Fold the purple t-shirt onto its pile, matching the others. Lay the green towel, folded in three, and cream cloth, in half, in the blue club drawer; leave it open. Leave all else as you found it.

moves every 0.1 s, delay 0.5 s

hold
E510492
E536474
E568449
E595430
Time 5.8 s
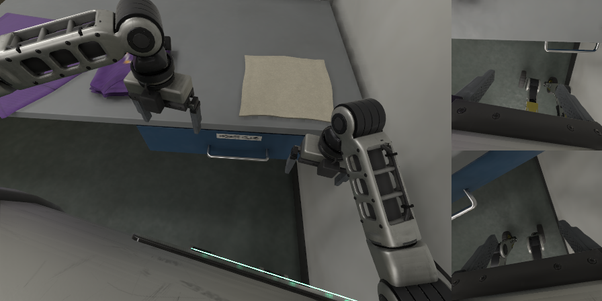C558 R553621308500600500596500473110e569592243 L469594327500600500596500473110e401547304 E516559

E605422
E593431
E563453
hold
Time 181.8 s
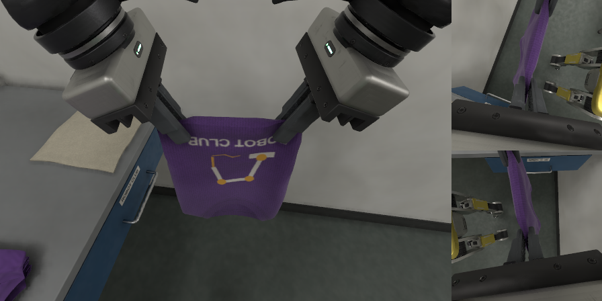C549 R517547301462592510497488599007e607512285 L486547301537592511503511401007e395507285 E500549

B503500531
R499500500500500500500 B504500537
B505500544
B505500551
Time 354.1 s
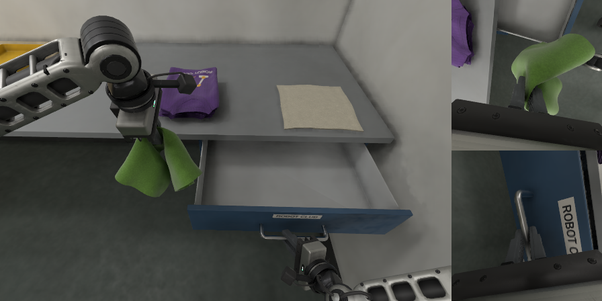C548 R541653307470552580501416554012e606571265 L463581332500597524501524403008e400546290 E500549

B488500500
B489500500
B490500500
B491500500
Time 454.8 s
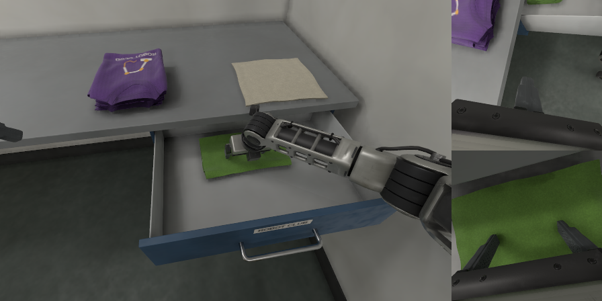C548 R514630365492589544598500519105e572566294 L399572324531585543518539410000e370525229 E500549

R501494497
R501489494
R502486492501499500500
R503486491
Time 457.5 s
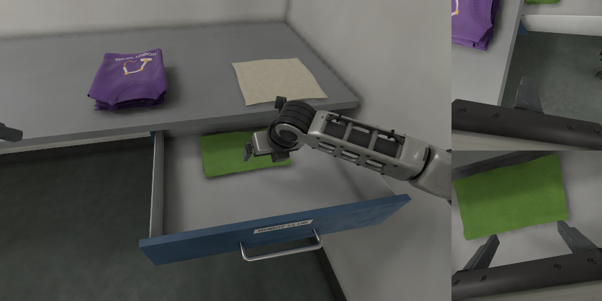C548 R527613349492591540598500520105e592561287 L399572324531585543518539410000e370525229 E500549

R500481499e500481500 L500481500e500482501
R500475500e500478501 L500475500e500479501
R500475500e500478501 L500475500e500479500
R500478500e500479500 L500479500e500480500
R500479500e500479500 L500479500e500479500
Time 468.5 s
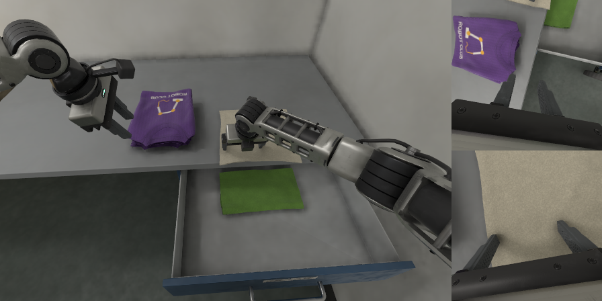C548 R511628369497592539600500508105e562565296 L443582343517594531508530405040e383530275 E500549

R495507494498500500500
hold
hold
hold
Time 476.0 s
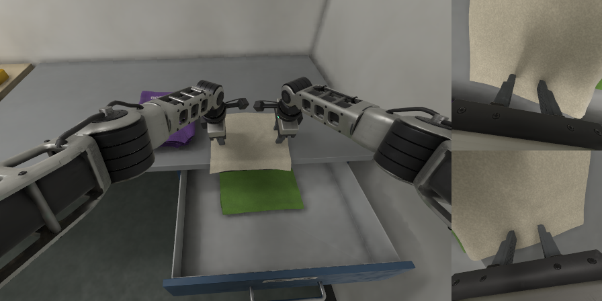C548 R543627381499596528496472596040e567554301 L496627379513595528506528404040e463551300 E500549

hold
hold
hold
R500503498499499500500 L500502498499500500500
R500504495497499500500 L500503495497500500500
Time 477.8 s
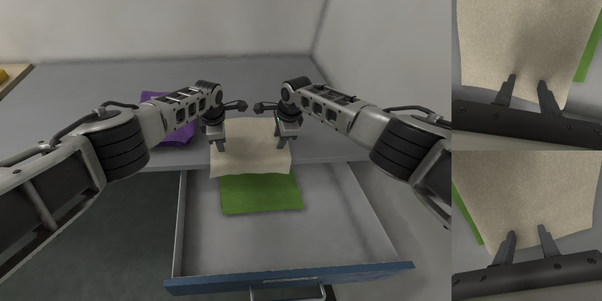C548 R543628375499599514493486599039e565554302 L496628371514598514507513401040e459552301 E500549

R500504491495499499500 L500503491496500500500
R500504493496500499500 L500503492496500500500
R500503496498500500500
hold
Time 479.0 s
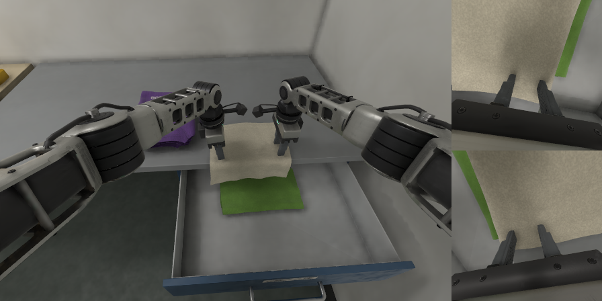C548 R542629368500600500491500600040e563554302 L496629364515599501508500400040e458553301 E500549

R501504499 L499503500
hold
R501504499500500500495 L499504500500500500495
hold
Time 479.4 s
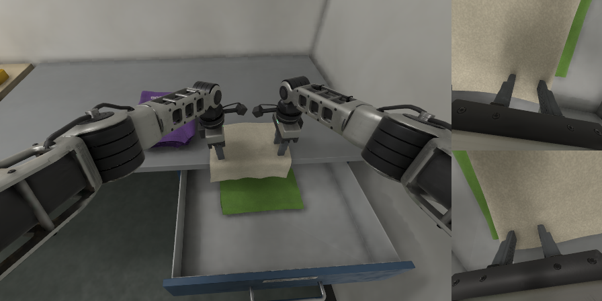C548 R542629368500600500491500600040e563554302 L495629364515599501508500400040e458553301 E500549

R500505499500500500495 L499503500499499500495
hold
R501504500499500500495 L499503500500500500495
hold
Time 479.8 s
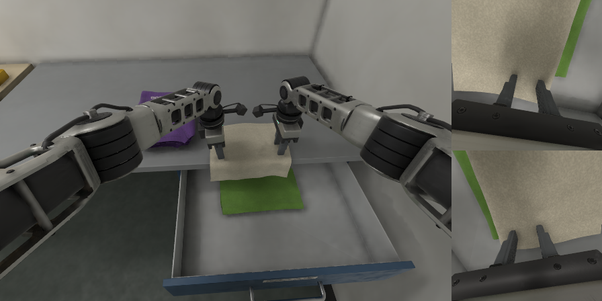C548 R542629368500600500491500600035e562554302 L495629364515599502508500400035e457553301 E500549

R500505499500500500497 L500504500
R500504499500500500490
hold
R501504500499500500509
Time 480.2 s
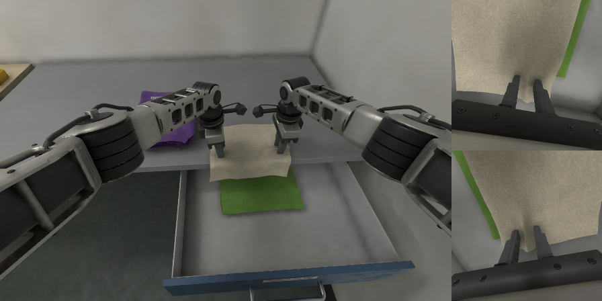C548 R542629368500600501491499600025e563554302 L495629364515599501509500400025e458553301 E500549

L499503500
hold
hold
L500504500
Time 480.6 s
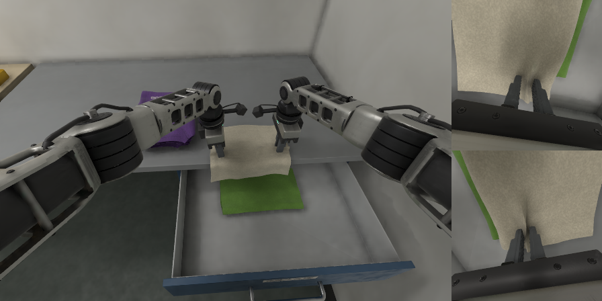C548 R542629368499600501491499600011e563554302 L495629364515599502508500400020e457553301 E500549

hold
hold
hold
hold
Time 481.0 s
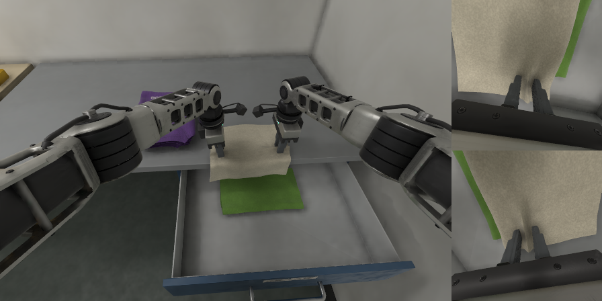C548 R542629368499600500491500600020e562554302 L496629364515599502508500400020e457553301 E500549

hold
R501503499
hold
R501504499
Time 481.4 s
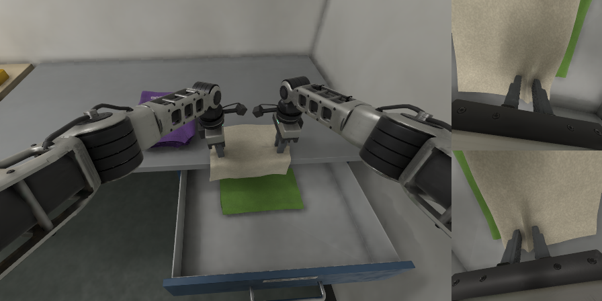C548 R542629369499600500491500600020e562554302 L496629364515599502508500400020e457553301 E500549

hold
hold
R501505499
hold
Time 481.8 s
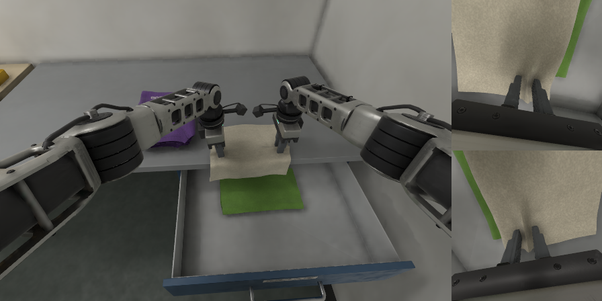C548 R542629368499600500491500600020e563554302 L496629364515599502508500400020e457553301 E500549

hold
R501504499
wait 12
R501505499
hold
R501504499
hold
hold
hold
hold
hold
hold
hold
hold
hold
hold
hold
R501505499500500499495 L499503500500500500494
hold
R501504499 L499504500
R501504499499500500497
hold
R501505500
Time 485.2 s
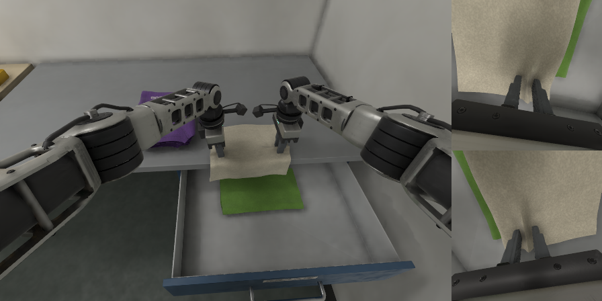C548 R542629368499600500491500600020e563554302 L496629364515599502508500400020e457553301 E500549

R501505500500500500497 L499504500499500500495
hold
R501504499
hold
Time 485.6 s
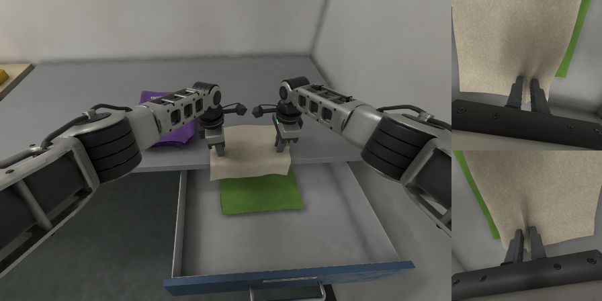C548 R542629368500600500491500600013e563554302 L496629364515599502508501400015e457553301 E500549

R501505499499501500497 L500504500500500501497
R501505499499501500497
hold
hold
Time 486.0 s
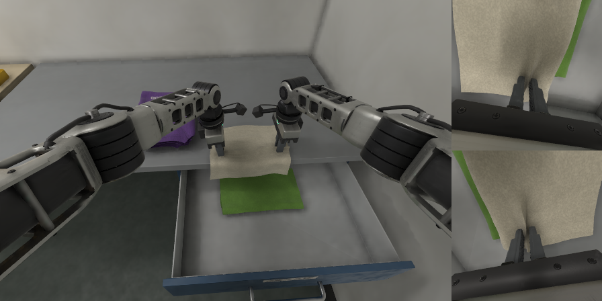C548 R542629369500600501490499600011e563554302 L495629364515599501508500400010e458553301 E500549

hold
hold
hold
hold
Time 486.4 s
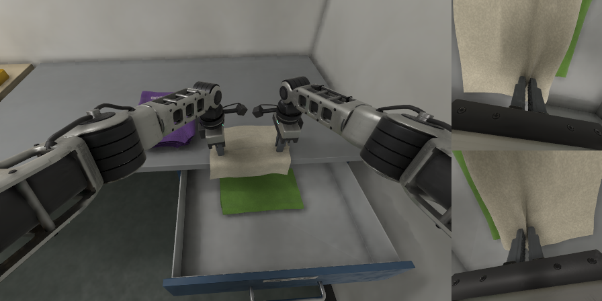C548 R542629368500600500491500600007e563554302 L496629364514599501508500400007e459553301 E500549

hold
R501504500
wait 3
R500505500
hold
hold
R501504500
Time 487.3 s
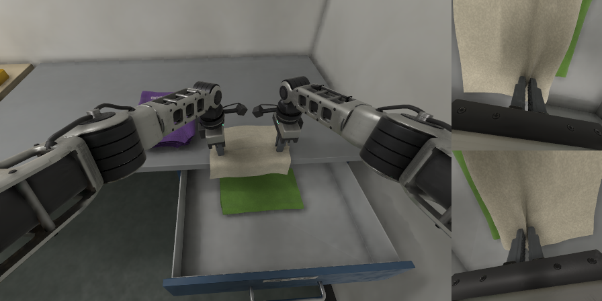C548 R542629368500600500491500600007e562554302 L496629364514599501508500400007e459553301 E500549

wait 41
R500505500500500500505 L500504500500500500505
R500504500
R501504499500500500494 L499504500500500500494
R501504499500500500494 L499504500500500500494
hold
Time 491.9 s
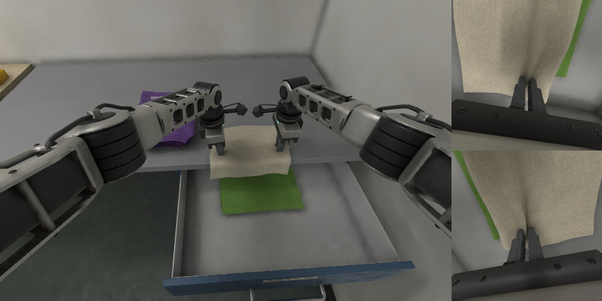C548 R542629368500600500491500600007e562554302 L496629364514599501508500400007e459553301 E500549

hold
hold
R501504499499500500490
L499503499499500500490
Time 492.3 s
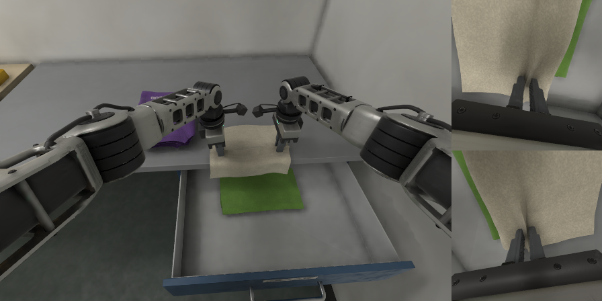C548 R542629368500600500491500600005e563554302 L496629364515599502508500400008e458553301 E500549

hold
L499504500
hold
hold
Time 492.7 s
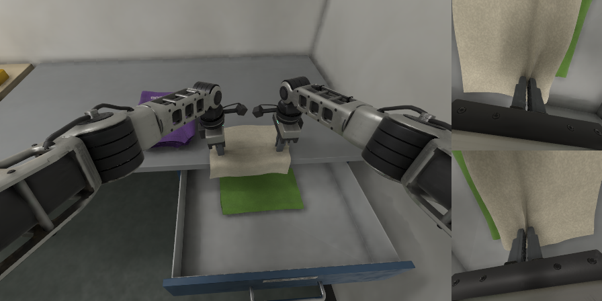C548 R542629368499600501491499600005e563554302 L496629364515599502508501400005e458553301 E500549

L499503500
hold
hold
hold
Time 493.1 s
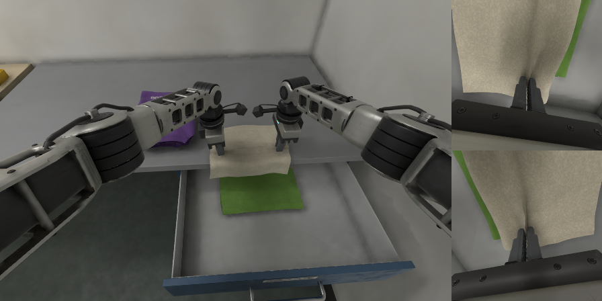C548 R542629368499600500491500600004e563554302 L496629364515599501508500400004e458553301 E500549

hold
R501500498 L499499499
R501497497500500499500 L499496497501499500500
R501494496 L500493497
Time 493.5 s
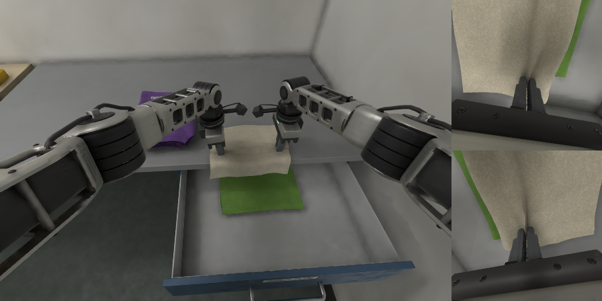C548 R542629368499600500491500600004e563554302 L496629364515599501508500400004e458553301 E500549

R500491496 L500491496
R501490496 L500490497
R500491496501500500500 L500491497501500500500
R500491496 L500491497
R500492496 L500491496
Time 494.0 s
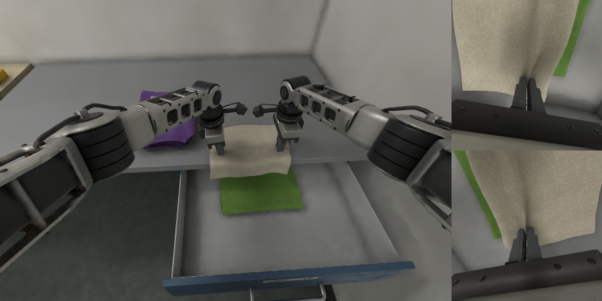C548 R542628367500600500491500600004e565554301 L495628363514599502509501400004e454553301 E500549

R500491495 L500491495
R500490492501500500500 L500491493501500500500
R500489491 L500490491
R499490491501500501500 L499490490501500500500
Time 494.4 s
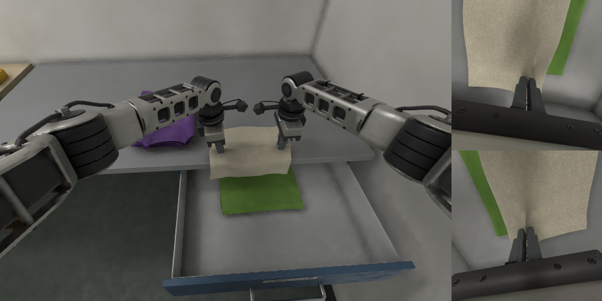C548 R542624366500600502491498600004e571554301 L495624361515599503509502400004e448553302 E500549

R499490491 L499490491
R500490491501500500500 L500490491
R500490491 L500489491501500500500
R500490491 L500489491
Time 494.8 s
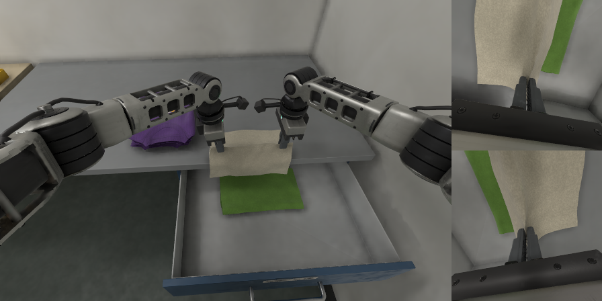C548 R542619363501600503491497600004e576553299 L495619359514599504509503400004e442552302 E500549

R499490491501500500500 L499490491501500500500
R499490490 L499491490501500500500
R500493487 L499493487501500501500
R499495483 L499494484e489496499
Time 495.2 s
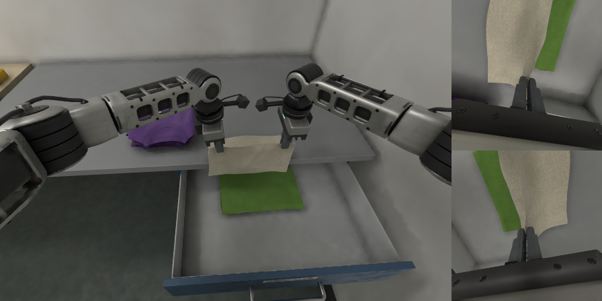C548 R542615359500600504491496600004e582552297 L495615355515599505509504400004e436551302 E500549

R499496481501500500500 L500496482500500501500e490497499
R499495481 L499496481500500502500e491498499
R499496481 L499496480500500502500e492499499
R499496482 L499496481500499502500
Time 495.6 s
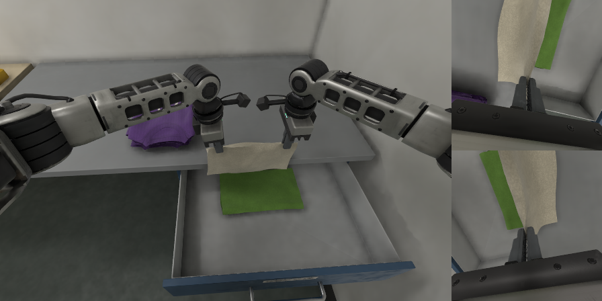C548 R542611355500600506491494599004e587551296 L495611350514599507509506401004e431550302 E500549

R499496481500499500500e512496493 L499496482501500502500
R499497481 L499497482501500502500
R499501482 L499501482
R499506482 L499506482499500501500
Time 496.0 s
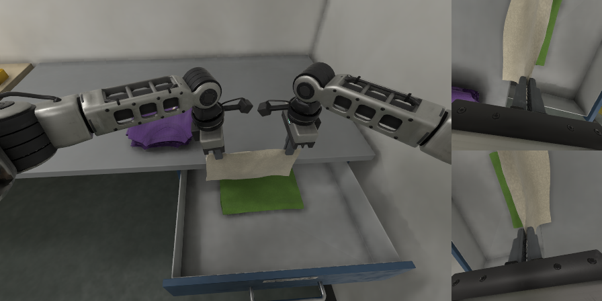C548 R542608347500600507491493599004e592552292 L495608342512599508509507401004e427549301 E500549

R500509483 L499509482
R499509483 L499509482499500501500
R499509483499500500500 L499509483499500502500
R499508483 L499509483
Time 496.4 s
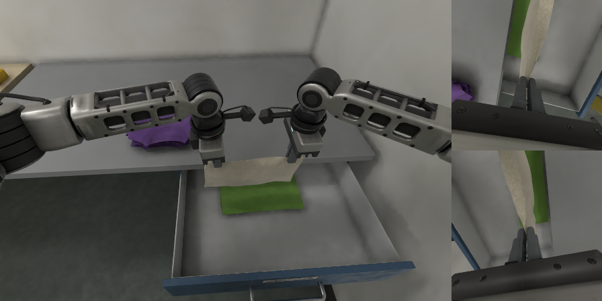C548 R541607338500600507491493599004e598551289 L494607334509599509509508401004e423549300 E500549

R499509482 L500509482499500501500
R499509482499500500500 L499508483499500501500
R500508483 L499508483499500501500
R499508483 L499509483499500501500
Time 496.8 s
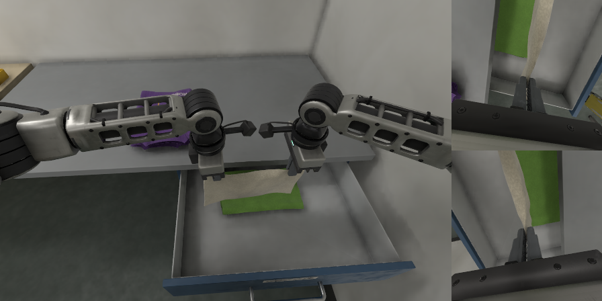C548 R541611331500600507491493599004e600553286 L494610327508599508509507401004e422551299 E500549

R499509483499500500500 L500509482499500501500
R500508484 L499508484
R500505490 L499505490
hold
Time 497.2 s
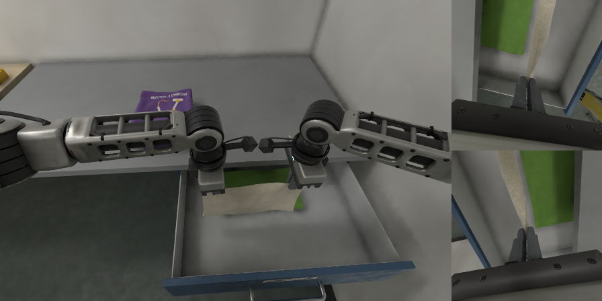C548 R541615322500600505491495599004e603555283 L494615318506600506509506401004e420554298 E500549

hold
hold
hold
hold
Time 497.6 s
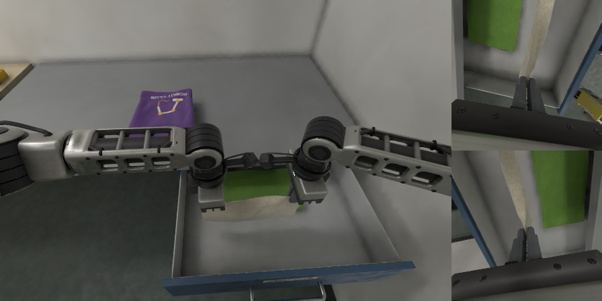C548 R541618316500600505491495599004e604556281 L493618312505600505509505401004e420556297 E500549

hold
hold
hold
hold
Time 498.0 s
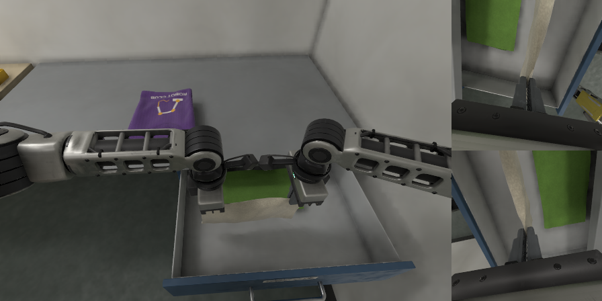C548 R540618316500600504491496599004e604557280 L493618312505600505509505401004e420556296 E500549

hold
hold
hold
hold
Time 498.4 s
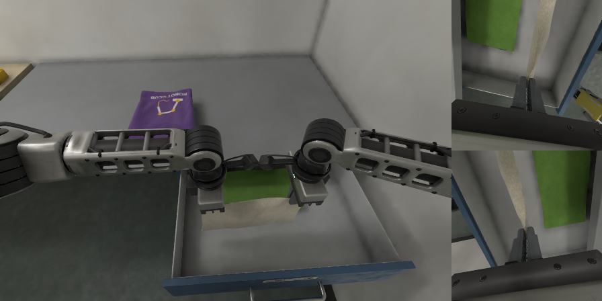C548 R540618316500600504491496599004e604557280 L493618312505600505509505401004e420556296 E500549

hold
hold
hold
hold
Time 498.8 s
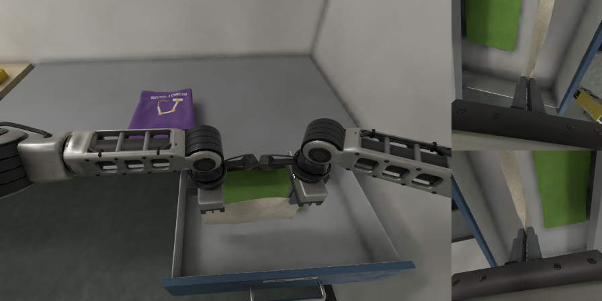C548 R540618316500600504491496599004e604557280 L493618312505600505509505401004e420556296 E500549

hold
hold
hold
hold
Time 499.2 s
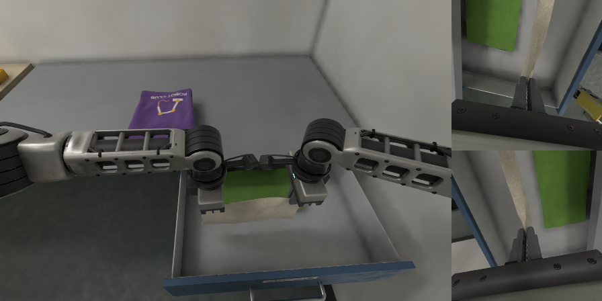C548 R540618316500600504491496599004e604557280 L493618312505600505509505401004e420556296 E500549

hold
hold
hold
hold
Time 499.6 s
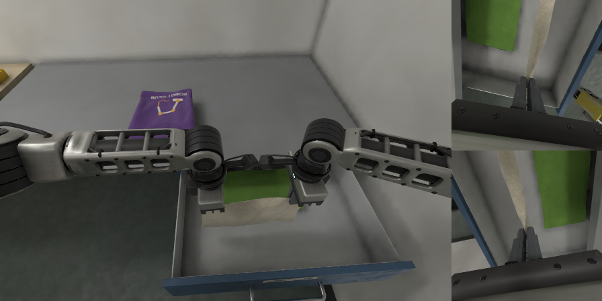C548 R540618316500600504491496599004e604557280 L493618312505600505509505401004e420556296 E500549

hold
hold
hold
hold
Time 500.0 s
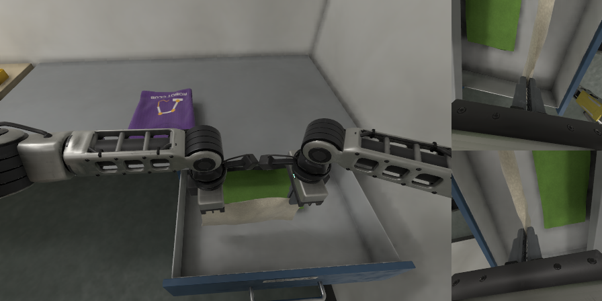C548 R540618316500600504491496599004e604557280 L493618312505600505509505401004e420556296 E500549

hold
hold
hold
hold
